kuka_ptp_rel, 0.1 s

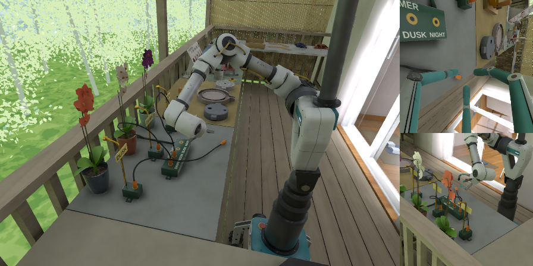R joints 127 -2 -133 90 -69 106 15, 470 -127 168, -4 -82 -57, -55 -46 70, 35, tips 0 -24 200, 20 12 199, -21 12 200. Torso joints 253. Base. Camera 318 805 757, 15 -83 -54, -98 -20 4

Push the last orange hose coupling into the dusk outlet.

PTP_REL {A1 0.25, A2 1.47, A3 -2.05, A4 0.81, A5 1.75, A6 -0.94, A7 4.75}
GRIP(34.7)
